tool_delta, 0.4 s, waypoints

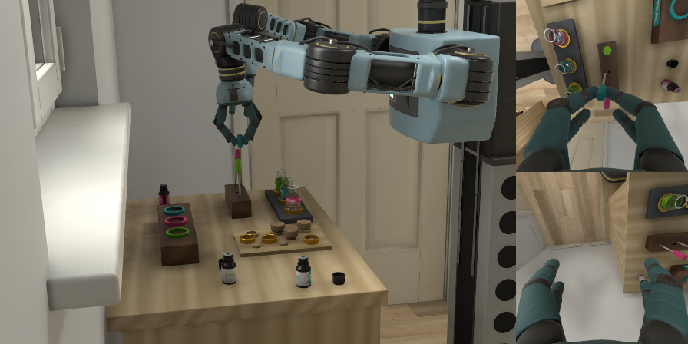R -59 320 1818, -17 99 -1, 7 0 -100, 112, tips 19 -66 131, 19 66 131, -19 66 131, -19 -66 131. L -53 357 1612, 8 100 2, -100 8 -1, 6, tips 19 11 130, 19 -12 132, -19 -24 131, -19 24 131. Base. Camera 522, -1 26 96, 100 3 0

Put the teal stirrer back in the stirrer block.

R500500500 L500508504500502500494t500490495i500517492m500500500r500500500 B500500500
